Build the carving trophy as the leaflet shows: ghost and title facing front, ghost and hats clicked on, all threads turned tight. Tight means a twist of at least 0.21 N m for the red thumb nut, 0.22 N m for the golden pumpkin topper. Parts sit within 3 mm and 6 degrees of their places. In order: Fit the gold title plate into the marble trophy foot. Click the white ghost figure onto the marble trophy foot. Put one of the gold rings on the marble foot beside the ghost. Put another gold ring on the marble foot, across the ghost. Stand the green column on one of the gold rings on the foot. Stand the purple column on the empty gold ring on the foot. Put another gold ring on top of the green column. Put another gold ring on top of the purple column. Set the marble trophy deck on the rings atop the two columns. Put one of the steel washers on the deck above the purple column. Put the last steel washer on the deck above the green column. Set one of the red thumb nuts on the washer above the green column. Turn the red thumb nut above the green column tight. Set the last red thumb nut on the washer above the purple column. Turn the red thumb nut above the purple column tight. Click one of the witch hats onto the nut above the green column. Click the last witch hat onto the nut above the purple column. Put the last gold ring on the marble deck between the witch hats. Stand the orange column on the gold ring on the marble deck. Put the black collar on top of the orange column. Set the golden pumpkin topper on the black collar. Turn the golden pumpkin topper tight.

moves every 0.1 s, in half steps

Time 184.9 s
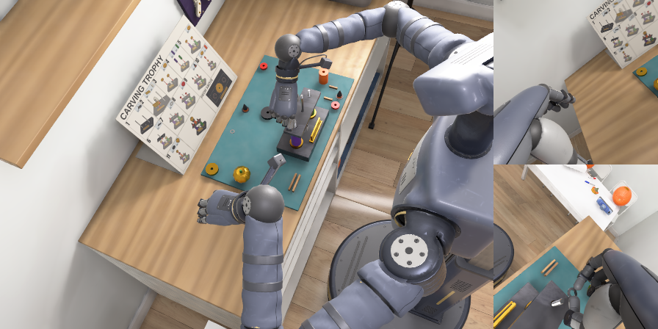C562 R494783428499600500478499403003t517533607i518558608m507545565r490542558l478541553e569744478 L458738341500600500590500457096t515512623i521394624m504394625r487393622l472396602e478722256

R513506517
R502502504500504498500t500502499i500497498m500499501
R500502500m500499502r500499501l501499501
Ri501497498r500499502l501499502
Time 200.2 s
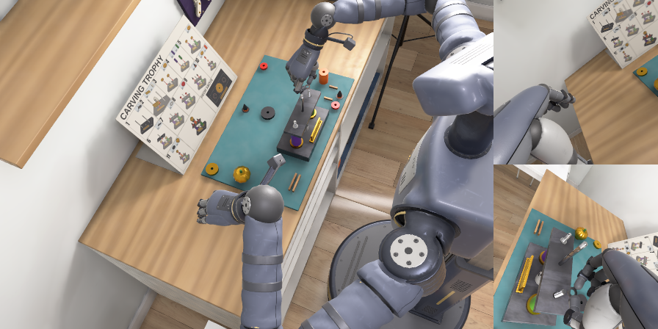C562 R506785458500600500432500427003t518534606i519559607m507544565r490542557l478541552e598735485 L458738341500600500590500457096t515512623i521394624m504394625r487393622l472396602e478722256

R509506491
R506508494
R504510498
hold
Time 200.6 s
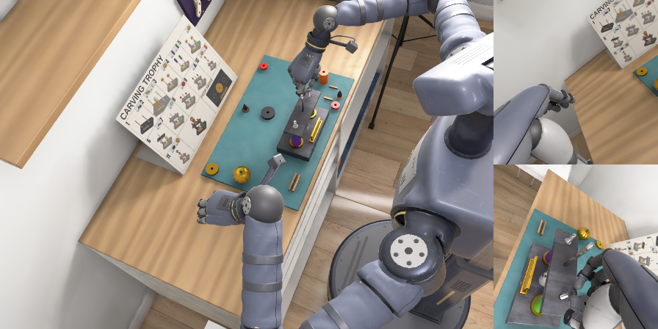C562 R508787457500600500432500427003t518534606i519559607m507544565r490542557l478541552e600735485 L458738341500600500590500457096t515512623i521394624m504394625r487393622l472396602e478722256

hold
hold
R498498498500500504500
R498498498502500506500
R500500500
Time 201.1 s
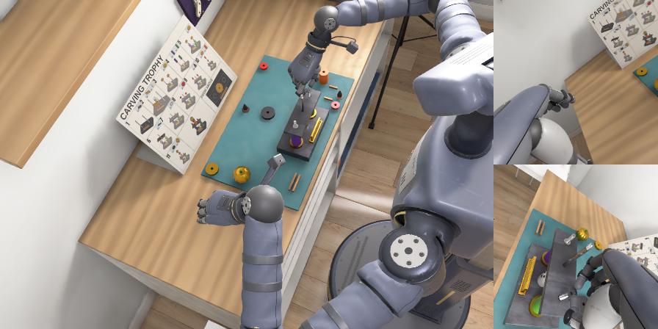C562 R507786457498600501432499427003t518534606i519559607m507544565r490542557l478541552e601735485 L458738341500600500590500457096t515512623i521394624m504394625r487393622l472396602e478722256

hold
hold
hold
R500506500
R502512498
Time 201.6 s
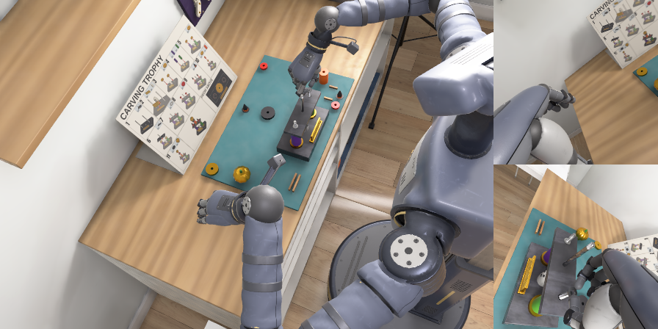C562 R507787457498600501432499427003t518534606i519559607m507544565r490542557l478541552e601735485 L458738341500600500590500457096t515512623i521394624m504394625r487393622l472396602e478722256

R502510498
R500504500
Rt499502499i500496499
Rt499501500i500499500m500500501r500500501l501500501
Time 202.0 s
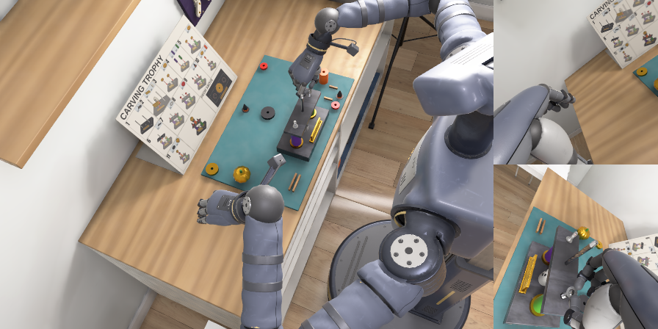C562 R507788457498600501432499427002t518534606i519557607m507544565r490542557l478541552e601735485 L458738341500600500590500457096t515512623i521394624m504394625r487393622l472396602e478722256

R500504500m500500502r500500502
R500516500l501499502
R500528500m500500502r500499502
R500528500t501502499i500498500
